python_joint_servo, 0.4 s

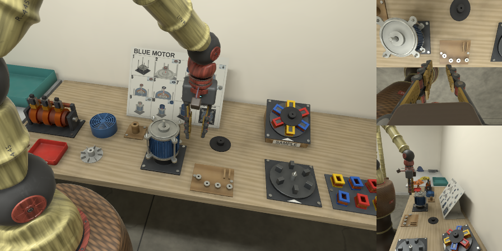R joints 14 2 33 102 1 43 -38, 502 -111 1028, 0 1 -100, 40 -91 -1, 32. Torso joints 264. Base. Camera -72 -399 1614, 66 36 -66, 51 -86 4
arm.servo_j([0.239, 0.029, 0.573, 1.782, 0.017, 0.755, -0.668])
arm.gripper.move(0.032)
torso.move(0.264)
base.move(0.000, 0.000, 0.000)

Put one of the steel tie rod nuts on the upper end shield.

arm.servo_j([0.288, 0.158, 0.668, 1.749, 0.001, 0.565, -0.728])
